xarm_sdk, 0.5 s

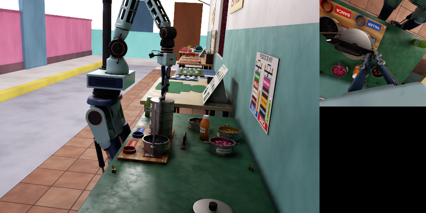R 328 -143 257, 0 1 -100, -60 80 1, 13. Base. Camera 496 -1684 548, -12 96 -25, 99 14 5
arm.set_servo_cartesian([327.5, -143.2, 256.6, 179.6, 0.0, -142.9])
arm.set_gripper_position(81)
base.move(0.0, 0.0, 0.0)

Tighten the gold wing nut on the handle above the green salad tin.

arm.set_servo_cartesian([327.5, -143.2, 258.6, 179.6, -0.2, -151.2])
arm.set_gripper_position(2)
base.move(0.0, -0.1, 0.0)
